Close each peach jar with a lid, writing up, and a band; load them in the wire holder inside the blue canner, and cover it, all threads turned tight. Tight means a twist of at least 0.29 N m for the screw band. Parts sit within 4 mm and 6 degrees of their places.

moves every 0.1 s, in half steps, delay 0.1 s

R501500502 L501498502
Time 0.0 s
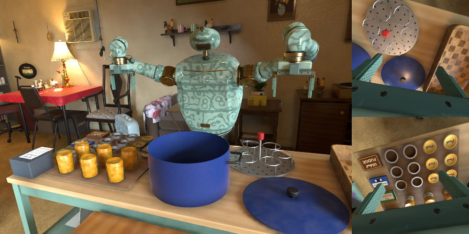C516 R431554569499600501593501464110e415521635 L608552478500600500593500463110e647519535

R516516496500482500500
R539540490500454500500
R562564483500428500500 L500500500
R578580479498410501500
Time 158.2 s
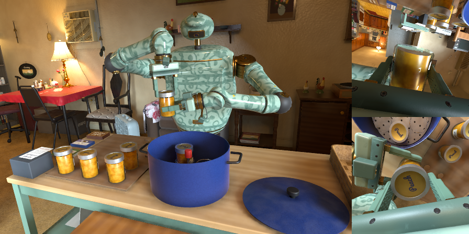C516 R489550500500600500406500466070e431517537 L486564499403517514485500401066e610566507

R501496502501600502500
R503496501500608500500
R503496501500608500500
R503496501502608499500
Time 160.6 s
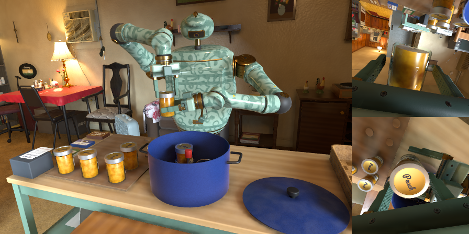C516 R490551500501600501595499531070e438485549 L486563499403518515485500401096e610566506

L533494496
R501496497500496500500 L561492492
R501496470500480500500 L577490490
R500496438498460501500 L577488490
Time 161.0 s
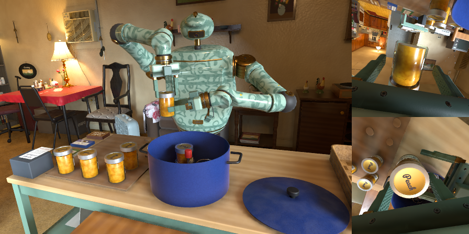C516 R490551499501600501594499534070e438485549 L495562497403518514486500401096e616565508

R498500409498444501500 L559492493500500500500
R498504392498434501500 L539494496
R498512386498430501500 L519496499
R498524392498430501500e574584436
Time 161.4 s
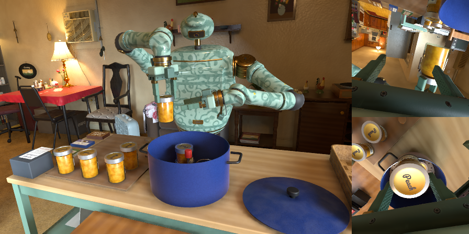C516 R489552478501600501571499570070e445495538 L506561496402517514486500401096e626565513

R498542420498440501500e560582454
R498560449498454501500e540566470
R498572477498474501500
R500578494498490501500
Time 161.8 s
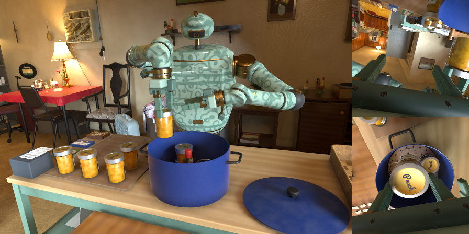C516 R489562462500600501538499592070e458512528 L506561496403517514486500401096e627565514

R500562500
R499546503
R501528504
R501518502
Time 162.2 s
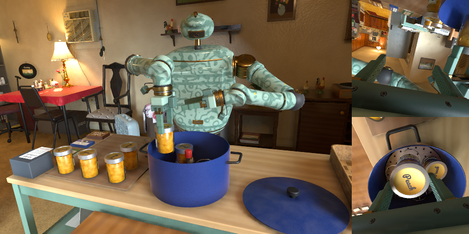C516 R489575462500600500536500593070e456520527 L506561496403517514486500401096e627565514

R501508502
hold
hold
hold
hold
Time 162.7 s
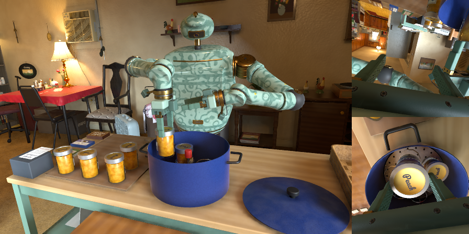C516 R489577462500600500536500593070e456521526 L506561496403517514486500401096e627565514

hold
R499494503
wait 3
R499526503
R500554504502500499500
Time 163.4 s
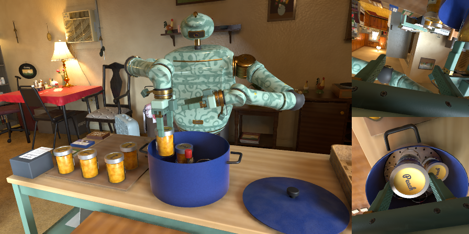C516 R489577462500600500536500593070e455521526 L506561496403517514486500401096e627565514

R501560504
R501546502
R501534502
R499528503
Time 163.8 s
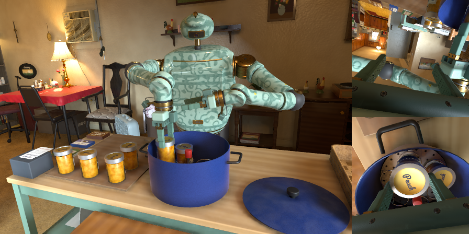C516 R489588462501600501536499593070e455528526 L506561496403517514486500401096e627565514

R501530502
R501534502
R501532502e506514498
R499526503e506508498
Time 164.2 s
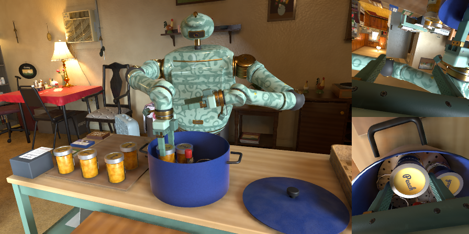C516 R489596462501600501536499593070e455532526 L506561496403517514486500401096e627565514

R501516502
R501510502
R501504502
hold
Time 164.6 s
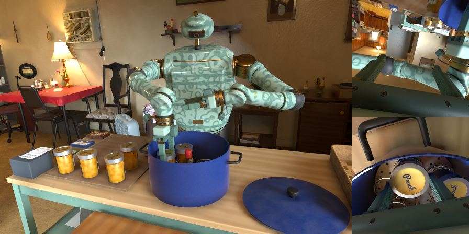C516 R489601462501600501536499593070e456534526 L506561496403517514486500401096e627565514

hold
R501502502501500502510
hold
hold
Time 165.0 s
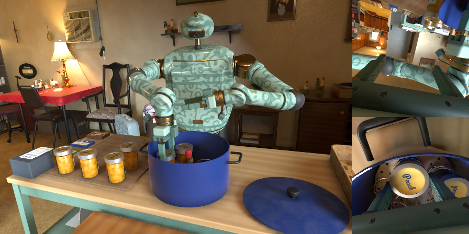C516 R489601462500600501536499593081e456534526 L506561496403517514486500401096e627565514

hold
R500484500
R500460500
R499430503
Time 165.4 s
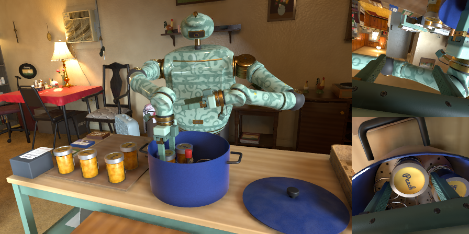C516 R489599462500600501536499593080e457534525 L506561496403517514486500401096e627565514

R495404504
R474414522500494500506
R439454553500488500500
R411486576499484498500e374474552
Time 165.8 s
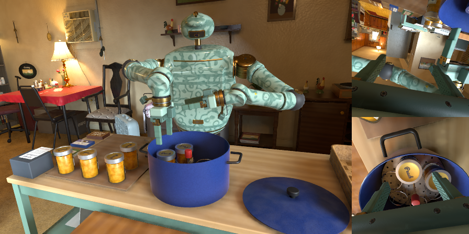C516 R486583466500600501534500594086e452525527 L507561496402517514486500401096e627565514

R403498583499482498500
R404500585500482500500
R404500585501482502500
R402502586503482501500
